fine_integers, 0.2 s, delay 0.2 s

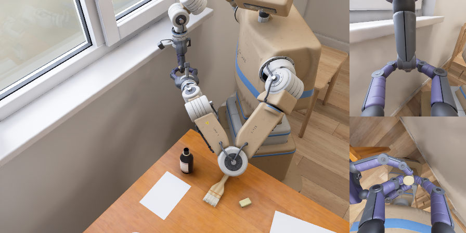R 359 -4 137, 0 0 -100, 10 -99 0, 16, tips 0 -15 144, 0 18 145. L 359 0 135, 10 -97 -21, -99 -10 0, 19, tips 0 18 145, 0 -17 146. Camera 423 1011 937, -1 -68 -73, -100 8 -5
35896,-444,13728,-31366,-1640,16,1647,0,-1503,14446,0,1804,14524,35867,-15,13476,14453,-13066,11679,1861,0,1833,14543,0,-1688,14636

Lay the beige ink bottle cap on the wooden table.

35913,-453,13727,-31368,-1626,13,2274,0,-1929,14482,0,2160,14562,35851,-2,13480,14459,-13062,11681,364,0,567,14062,0,311,13834
